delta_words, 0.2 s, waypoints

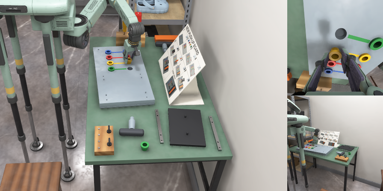R -17 1121 1676, -14 95 28, -91 0 -42, 35. Base. Camera 1197, 4 64 77, 100 -6 0

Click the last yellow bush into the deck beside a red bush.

R down 3 close 11
